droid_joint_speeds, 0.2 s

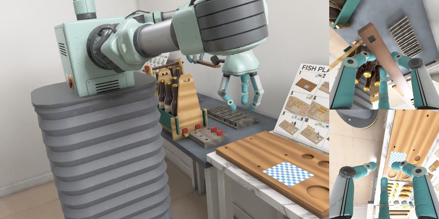R joints 131 80 -123 136 -116 104 -138, 328 -358 295, 7 3 -100, 94 -35 6, 38, tips 0 -27 147, 23 13 146, -23 14 147. L joints 100 38 -94 72 -122 116 -11, 594 293 320, 0 0 -100, 100 -9 0, 37, tips 0 26 151, 23 -14 147, -22 -15 147. Torso joints 496. Base. Camera -157 -912 538, 39 87 -31, 89 -44 -11

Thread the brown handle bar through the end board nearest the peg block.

[0.00, 0.00, 0.00, 0.00, 0.00, 0.00, 0.00, 0.73, 0.000, 0.000, 0.000, 0.000, 0.000, 0.000, 0.000, 0.000, 0.000, 0.03, -0.04, -0.01, 0.28, 0.08, -0.05, -0.35, 0.85, 0.000, 0.000, 0.000, 0.000, 0.000, 0.000, 0.000, 0.000, 0.000, 0.000, 0.000, 0.000, 0.00]
